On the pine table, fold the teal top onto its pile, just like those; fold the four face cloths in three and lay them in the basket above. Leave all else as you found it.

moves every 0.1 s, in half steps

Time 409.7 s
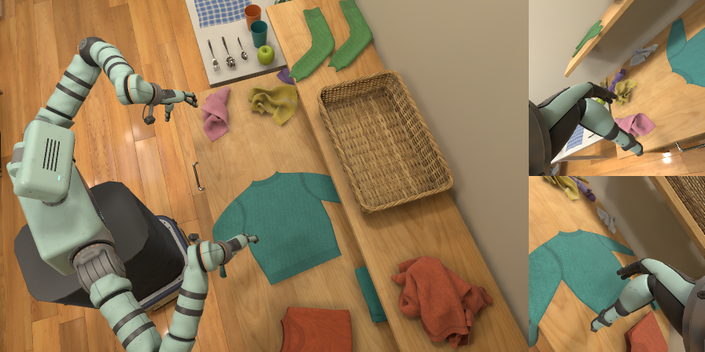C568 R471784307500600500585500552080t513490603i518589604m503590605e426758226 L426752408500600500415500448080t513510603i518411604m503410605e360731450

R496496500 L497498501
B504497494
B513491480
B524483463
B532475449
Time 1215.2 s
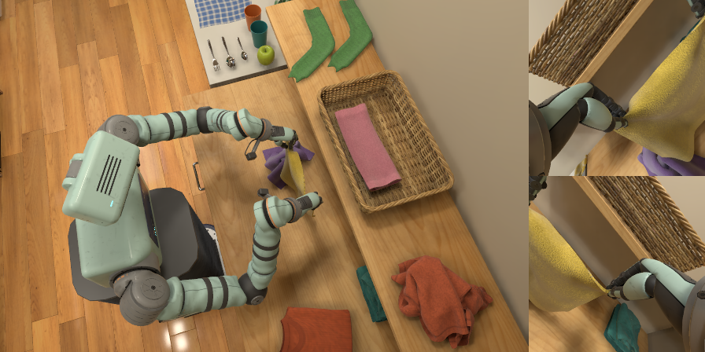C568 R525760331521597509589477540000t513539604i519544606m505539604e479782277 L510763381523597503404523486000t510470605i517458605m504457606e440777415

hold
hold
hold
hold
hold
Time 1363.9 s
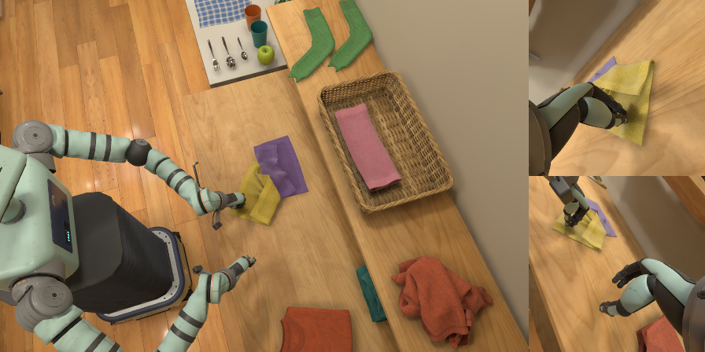C568 R471806294502600503575496566039t513513605i518565605m503565605e410764217 L466826353503600502413504450000t513465605i518456606m503458606e384781387

R499496493 L497516497500498500500t501486494i499510496m500505497
R497496497 L498514499t502478490i499515493m501510496
Lt503477489i498516492m501510496
hold
Li500516492
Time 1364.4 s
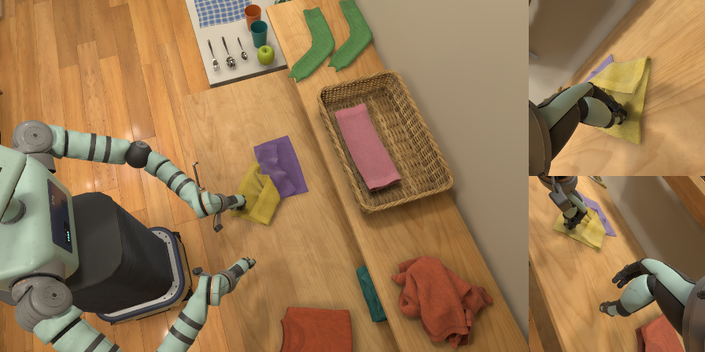C568 R471806293502600503575497566039t513513605i518565605m503565605e409763217 L466829352503600502413504450000t513460603i519458605m504463605e384782386

L497500501
hold
hold
hold
R498498504
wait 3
R495496506 L487498505500504500500
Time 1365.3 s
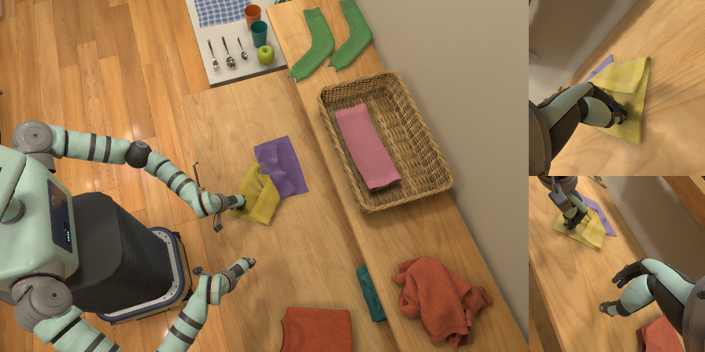C568 R471806293502600503575497566039t513513605i518565605m503565605e409763217 L466829352503600502413504450000t513460603i518457605m504463605e384782386

R493496510 L477498507500510500500
R491496514 L470500508500514500500
R490496513 L466500511500514500500
R490496513 L466500513500516500500
R489496515 L466500513500518500500
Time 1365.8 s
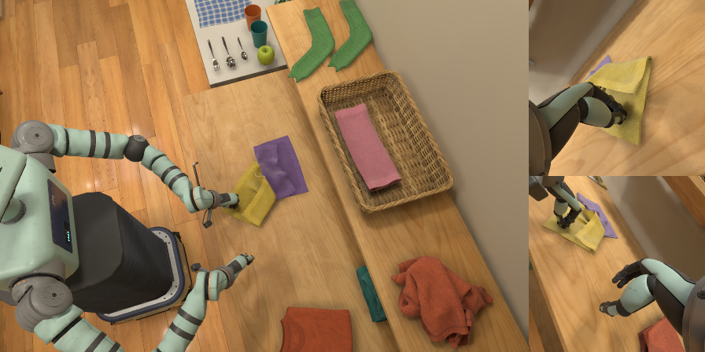C568 R469806296502600503575496566039t513513605i518565605m503565605e410764218 L460829354504600502409504459000t513460603i518457605m504463605e379786395

R488496517 L465500515499518502500
R490498517 L463500518499520502500
R489498519 L460500519500522500500e477500551
R487496518 L461500522500520500500
R487496518 L461500524499522502500
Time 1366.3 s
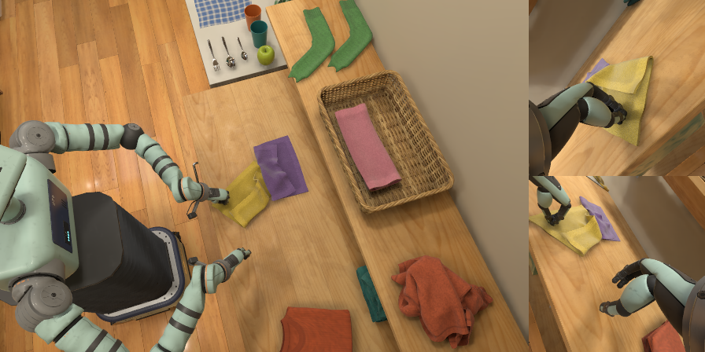C568 R467806301502600503575497566039t513513605i518565605m503565605e411765220 L450829359504600501402504478000t513460603i518457605m504463605e372787407

R488496521 L462500525499524502500
R487496523 L463500527499524502500
R488496521 L464500530499524502500
R488496521 L466500531500524500500
R486498520 L468500531500524500500
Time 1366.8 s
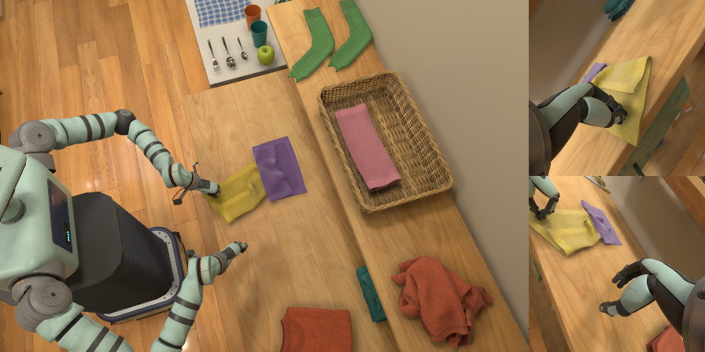C568 R464806306502600503575497566039t513513605i518565605m503565605e413767223 L442829365504600500400504498000t513460603i518457605m504463605e364785421

R487498518 L472500533499524502500
R489496519 L474500532499524502500
R489496519 L479500532500522500500
R487496518 L481500531500520500500
R488496517 L481500531500518500500
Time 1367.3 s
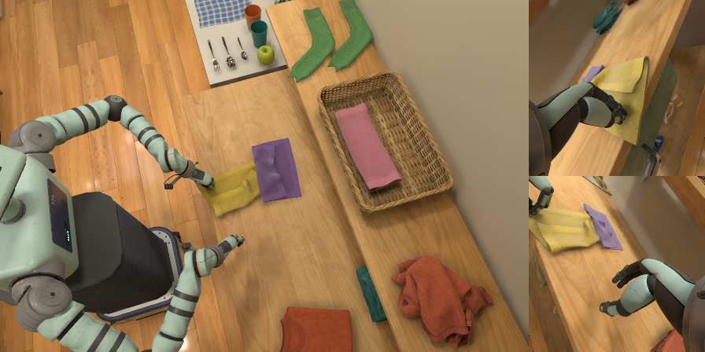C568 R461806312502600503575497566039t513513605i518565605m503565605e414768227 L435829374504600499402504521000t513460603i518457605m504463605e357780431

R491498516 L482500529500518500500
R491498514 L486500526499516502500
R491496514 L488500525499514502500
L492500516
hold
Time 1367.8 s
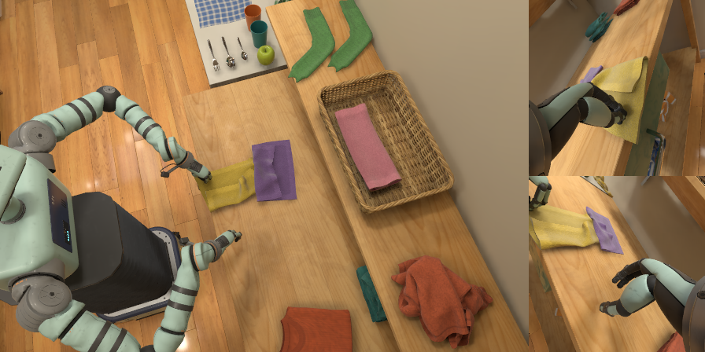C568 R459806315502600503575497566039t513513605i518565605m503565605e415769229 L432829380504600498406504534000t513460603i518457605m504463605e353775437

hold
R498498499
hold
hold
L497492501t503485492i498513494m500505497
L496484500501500498500t501499498i499501498m499494500
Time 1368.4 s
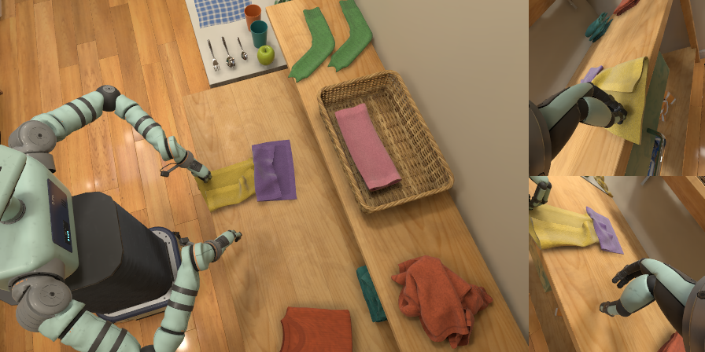C568 R459806315502600503575497566039t513513605i518565605m503565605e415769229 L432828381503600498406504534000t513460603i519457605m505462605e353775437

L496480498500500496500t500515501i500488500m500482502
L498480499498500495500t499521502i498485500m500478502
L497482497497500492500i499487500m499483501
L495484491496500489500
L491486485496498485500
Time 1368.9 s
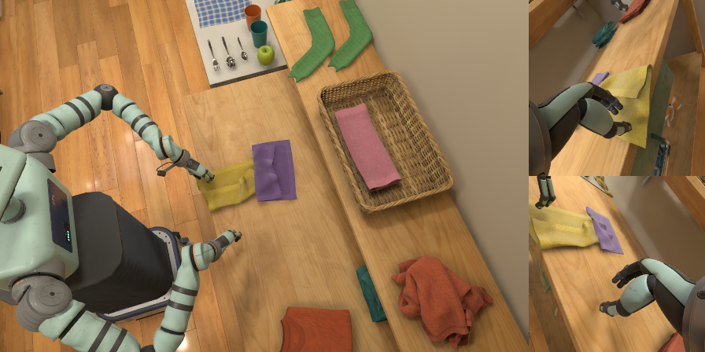C568 R459806315502600503575497566039t513513605i518565605m503565605e415769229 L432824379511599496406512533026t513480605i518441605m504441606e351775438

L490486478494496480500
L487488470491494476500
L485490465491492472500
L485490460490492469500e461562471
L487490457491490467500e460566462
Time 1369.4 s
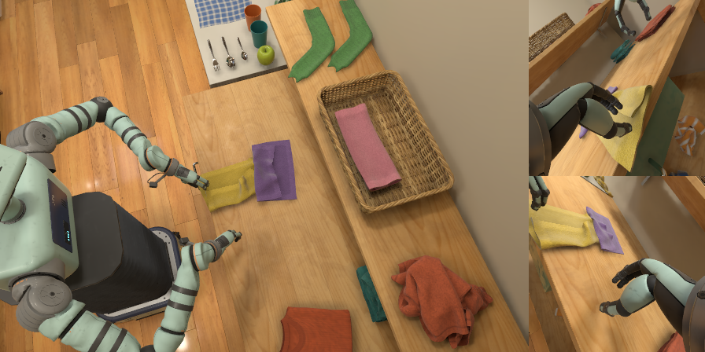C568 R459806315502600503575497566039t513513605i518565605m503565605e415769229 L430821370536593490411537525027t513481605i518440605m503441606e342787434

L491494456493490468500e460570449
L493496457492490470500
L498498462495492473500
L503502464496492474500
L508508464496492476500
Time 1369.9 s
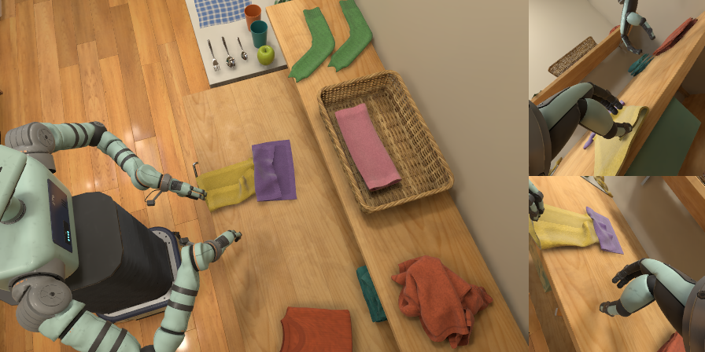C568 R459806315502600503575497566039t513513605i518565605m503565605e415769229 L430821360558581489421559516028t513481605i518440605m503441606e331804419

L512514464497492479500
L512516468497492483500
L511514472499494488500
L513508482501498494500
L513504491
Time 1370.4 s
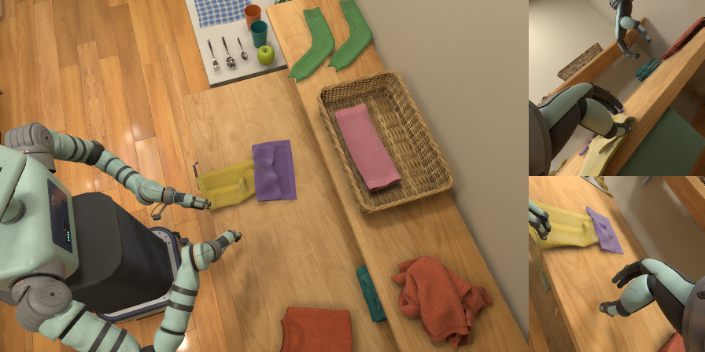C568 R459806315502600503575497566039t513513605i518565605m503565605e415769229 L435825352568572491428569510028t513481605i518440605m503441606e328812403

L514502498499500497500
L515500500
L515498500500500500500
L513498501e520494505
L511498501
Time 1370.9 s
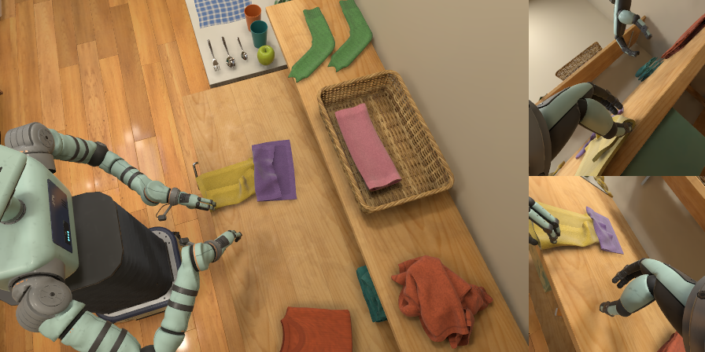C568 R459806315502600503575497566039t513513605i518565605m503565605e415769229 L439825352569572491429570510028t513481605i518440605m503441606e332812402

L511496501
L510496502
L508496502
L506496501
L505496503
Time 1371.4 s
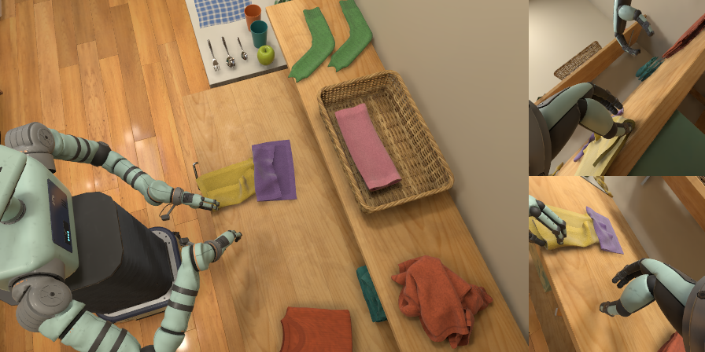C568 R459806315502600503575497566039t513513605i518565605m503565605e415769229 L442825352569572491429569510028t513481605i518440605m503441606e335812402

L505498503
L505498503
hold
hold
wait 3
L498498504
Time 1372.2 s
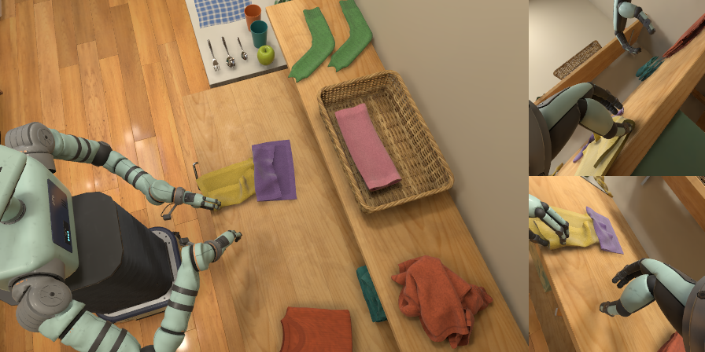C568 R459806315502600503575497566039t513513605i518565605m503565605e415769229 L443825352569572491429569510028t513481605i518440605m503441606e336811402

hold
hold
L497496501
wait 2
L496490500500498504500
L491482500502496510500
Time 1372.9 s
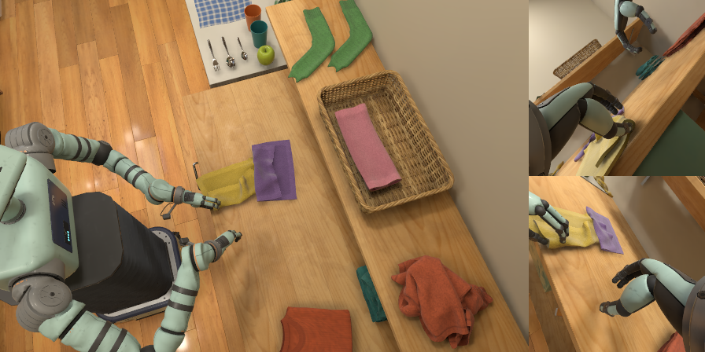C568 R459806315502600503575497566039t513513605i518565605m503565605e415769229 L443824353567574492427568509028t513481605i518440605m503441606e336811402

L490480502502496514500
L491480505501496518500
L493486510502496521500
L495490515503496523500
L496492522502496525500e528484520
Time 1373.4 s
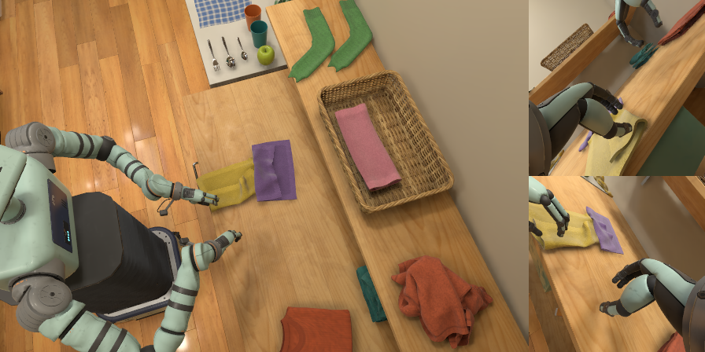C568 R459806315502600503575497566039t513513605i518565605m503565605e415769229 L441822355554584495416554508028t513481605i518440605m503441606e340809406

L500492529502494529500e531480519
L502494534503494532500e533480515
L502494534502494534500
L502494529502494534500
L503496523500492533500
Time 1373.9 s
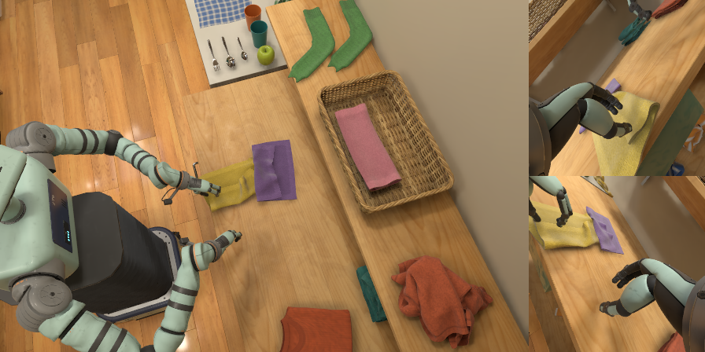C568 R459806315502600503575497566039t513513605i518565605m503565605e415769229 L441821364524597499403524503028t513481605i518440605m503441606e349804409

L504504520500490533500
L506508516501490531500
L505510509501492527500
L502512505498496523500
L501512503498498519500
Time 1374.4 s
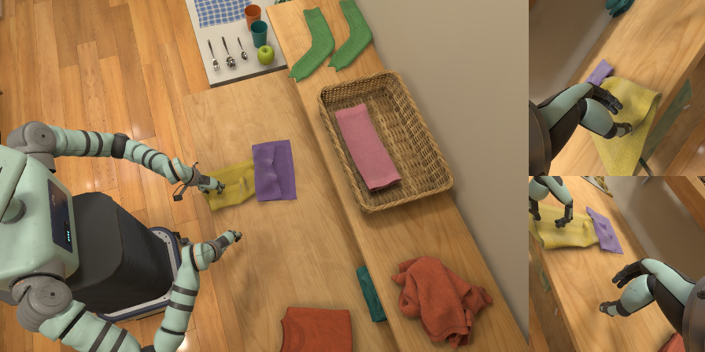C568 R459806315502600503575497566039t513513605i518565605m503565605e415769229 L441824367500600500400500497028t513481605i518440605m503441606e357801404

L500510500500500515500
L500508500499500511500
L499508502501500507500
L499504502500500504500
hold
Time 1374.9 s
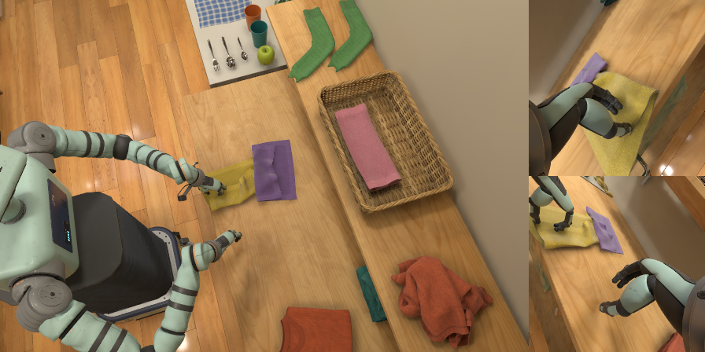C568 R459806315502600503575497566039t513513605i518565605m503565605e415769229 L441827367489599499401489497027t513481605i518440605m503441605e360800402

hold
L492498498
L486498498
L484498497
L482498496
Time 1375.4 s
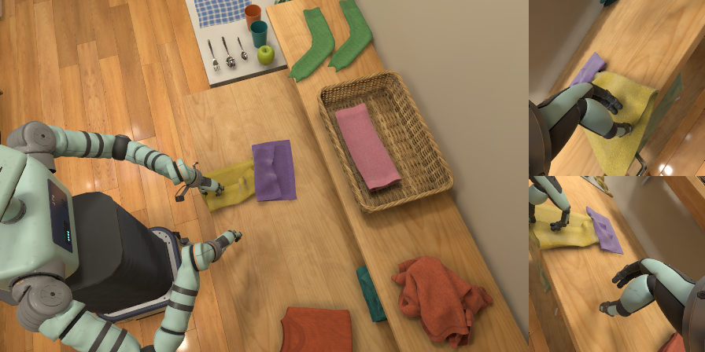C568 R459806315502600503575497566039t513513605i518565605m503565605e415769229 L439827366490599500401490497028t513481605i518440605m503440605e359801402

L480498495
L479498497
L479498497e491504505
L478498494i500500501m500499499e491504505
L480498495
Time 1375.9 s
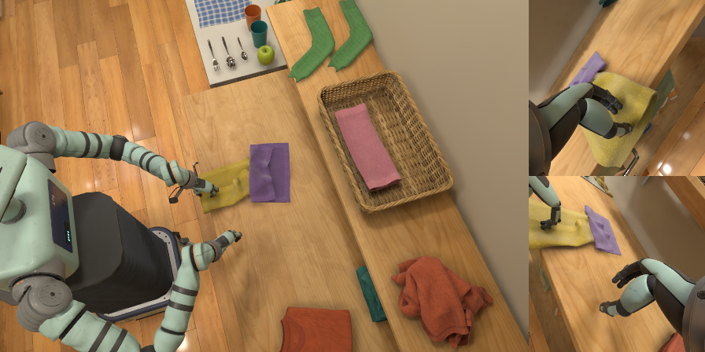C568 R459806315502600503575497566039t513513605i518565605m503565605e415769229 L434827365490599499401490496028t513481605i518440606m503440605e356803403

L482498496m500500499
L482498496i500501500
L484498497
L490498498m500501501
Li500502499
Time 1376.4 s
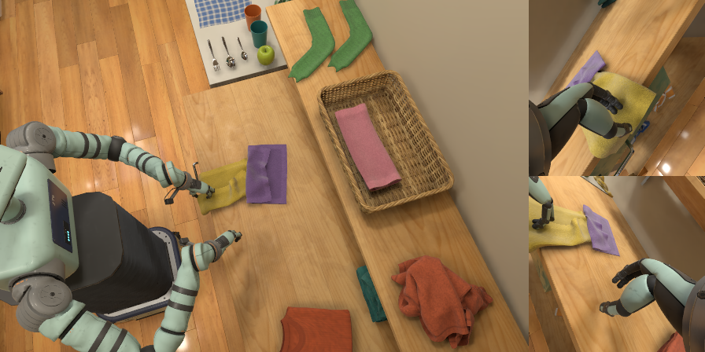C568 R459806315502600503575497566039t513513605i518565605m503565605e415769229 L431827364490599500401490497028t513481605i518440606m503440605e353804403

hold
hold
hold
L495488502500504491500
L491480505500508480500
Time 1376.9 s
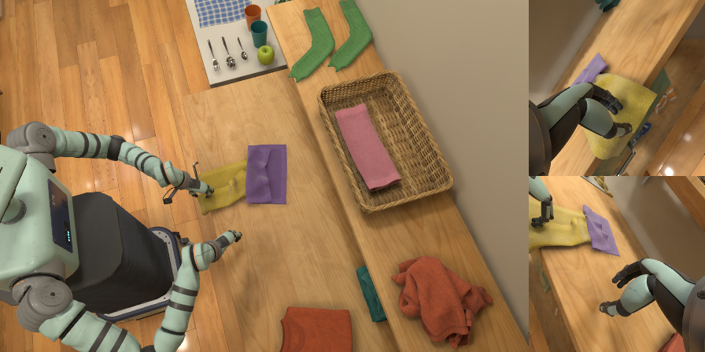C568 R459806315502600503575497566039t513513605i518565605m503565605e415769229 L431826364494600500400494499027t513481605i518441605m503441605e352804404

L490478507500510476500i500499500
L489478506501510474500
L487486505499512473500
L488492501498514471500
L487496500497514468500
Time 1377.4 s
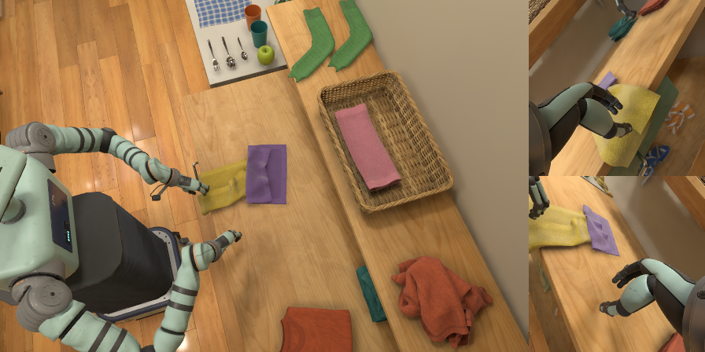C568 R459806315502600503575497566039t513513605i518565605m503565605e415769229 L429822365521598498403521510028t513481605i518440605m503441605e342805412

L485498500495514467500
L485500500495514469500
L486502498495514469500
L486502498494512471500
L486500498493512472500
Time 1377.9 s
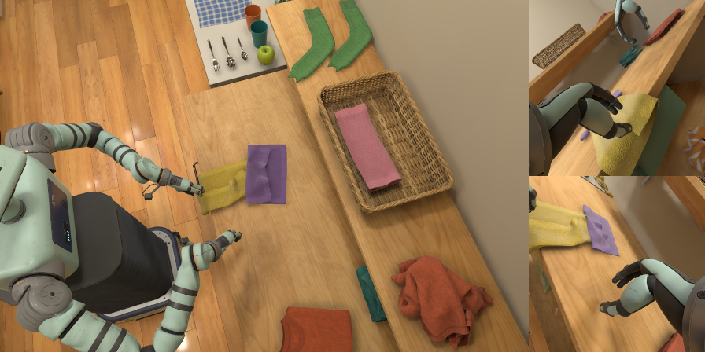C568 R459806315502600503575497566039t513513605i518565605m503565605e415769229 L426823365547588490414548519028t513481605i518440605m503441605e328805418

L486502498494510475500
L487502499494508480500
L492500498497506488500
hold
hold
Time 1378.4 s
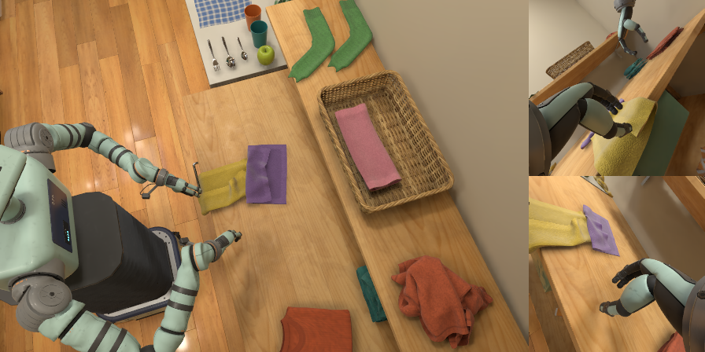C568 R459806315502600503575497566039t513513605i518565605m503565605e415769229 L424823364557581484422559522028t513481605i518440605m503441605e321805418

hold
R500496496 L493506501497508492500
R500496491 L488516503492516483500
R499496488 L485522504492520479500
R500496487 L488522503492520479500
